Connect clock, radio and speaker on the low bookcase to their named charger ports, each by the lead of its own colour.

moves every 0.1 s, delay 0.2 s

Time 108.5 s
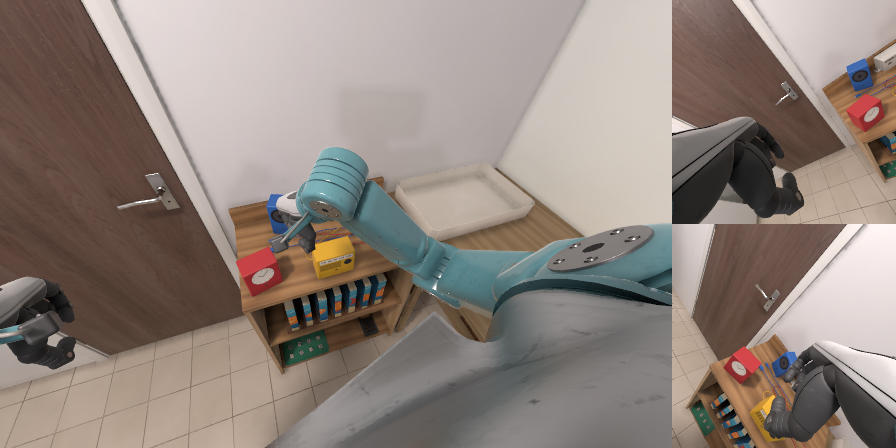C548 R482598330500600500443500582014t517526606i517567608m506543574e549600311 L412588281500600500557500418014t517474606i517433608m506457574e390582214 E465547

B527472473
B534465466
B539460461
B542456458
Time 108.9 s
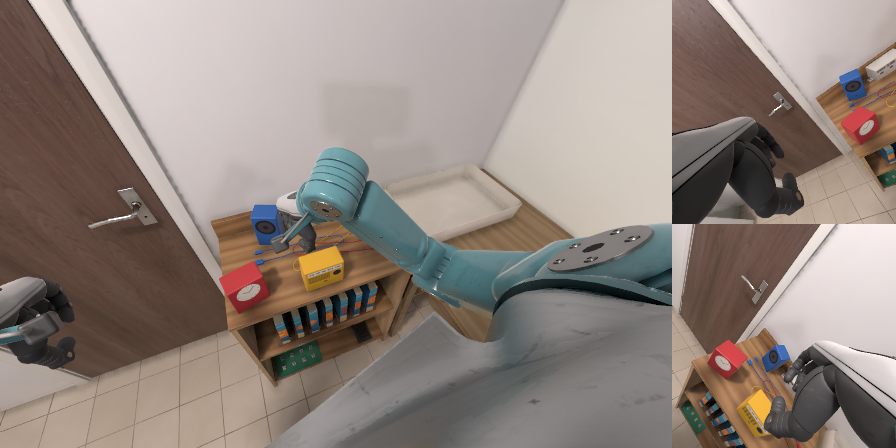C548 R482598330500600500443500582014t517526606i517567608m506543574e549600311 L412588281500600500557500418014t517474606i517433608m506457574e389582214 E465547

B543456457
B541458458
B537461461
B531467467
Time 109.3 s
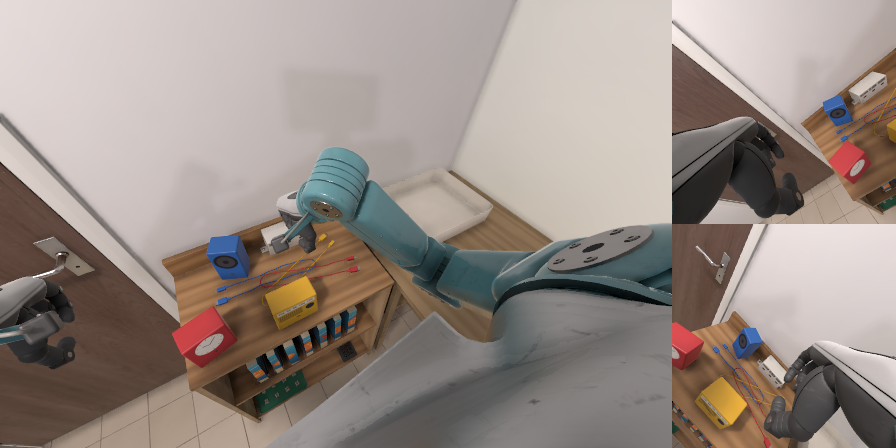C548 R482599330500600500443500582014t517526606i517567608m506543574e549600310 L412588281500600500557500418014t517474606i517433608m506457574e389582213 E465547

B524475475
B516483484
B508493492
hold
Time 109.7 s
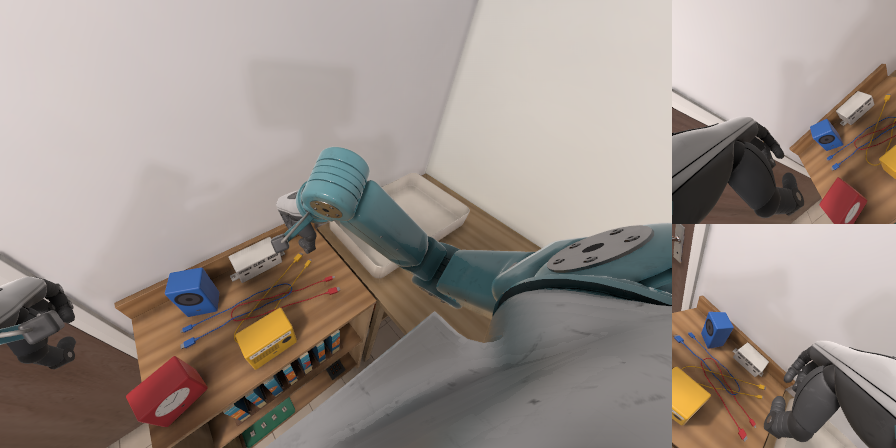C548 R482599329500600500443500582014t517526606i517567608m506543574e548600309 L412588281500600500557500418014t517474606i517433608m506457574e389582212 E465547

hold
hold
hold
hold
